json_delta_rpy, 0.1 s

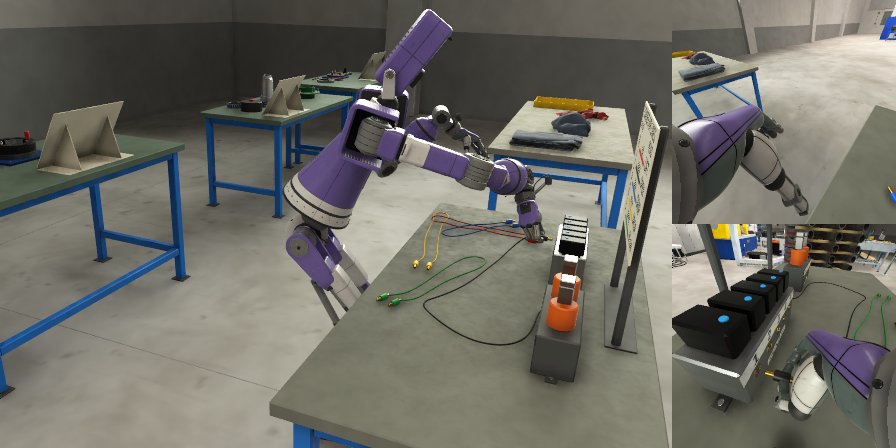R 619 -73 39, 47 -4 -88, -28 -96 -10, 3, tips 18 34 106, 19 58 108, 6 45 62, -10 43 56. L 438 412 179, 36 -36 -86, -71 -71 0, 96, tips 15 12 123, 21 -106 124, 4 -106 125, -13 -107 122. Base. Camera 175 -1906 739, -11 93 -35, 99 13 3

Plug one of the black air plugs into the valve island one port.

{"right": {"position": {"x": 0.5, "y": 0.4, "z": -0.3}, "grip": 0.00, "thumb": {"thumb_x": 0.9, "thumb_y": -2.8, "thumb_z": 1.0}, "index": {"index_x": 0.4, "index_y": 1.5, "index_z": 0.8}}}
